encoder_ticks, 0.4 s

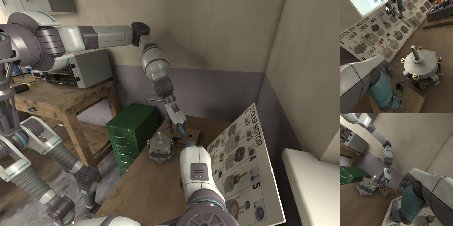R joints 76 30 -42 71 119 -80 -76, 771 -64 170, -9 56 -82, -14 81 57, 19, tips 24 31 133, 25 86 135, 8 54 93. L joints 118 61 -122 115 53 -31 39, 648 229 44, -1 0 -100, -81 58 1, 22, tips 24 -29 133, 25 -87 135, 8 -54 93. Torso joints 459. Base. Camera 811 -359 535, -27 82 -51, 96 28 -4
2917,2387,1566,2860,3404,1137,1181,19,24,31,133,25,86,135,8,54,93,3393,2747,658,3359,2654,1701,2488,22,24,-29,133,25,-87,135,8,-54,93,459,0,0,2048

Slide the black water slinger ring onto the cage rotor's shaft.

2917,2387,1566,2860,3404,1137,1181,19,24,30,133,25,86,135,8,55,93,3380,2744,662,3353,2641,1705,2494,22,24,-28,133,25,-87,135,8,-55,92,459,0,0,2048
